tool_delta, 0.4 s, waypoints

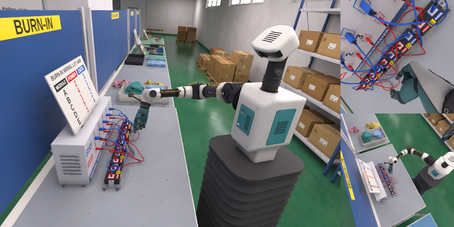R -150 628 1031, -1 37 -93, -32 88 35, 17, tips 16 24 124, 15 70 125, 6 43 74, -10 40 66, -21 39 59. Base. Camera 1619, 3 44 90, 100 -8 0

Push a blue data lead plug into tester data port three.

R454485543488451468501t500500500i500500500m500501499r500500500l500500500 B500500500
